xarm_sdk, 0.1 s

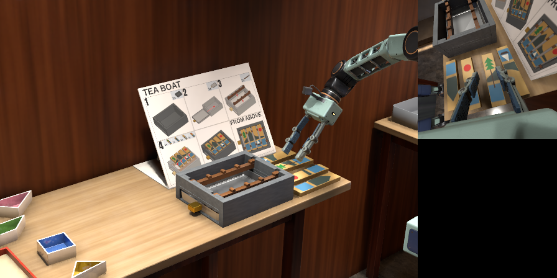R 630 -58 61, 9 66 -75, 99 -12 1, 49. Base. Camera -618 1421 943, 68 -61 -40, -67 -75 1
arm.set_servo_cartesian([629.8, -57.8, 60.5, 179.5, -41.5, 83.4])
arm.set_gripper_position(299)
base.move(0.0, 0.0, 0.0)

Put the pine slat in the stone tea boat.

arm.set_servo_cartesian([635.4, -55.3, 56.5, 179.4, -41.4, 83.6])
base.move(0.1, 0.1, 0.0)
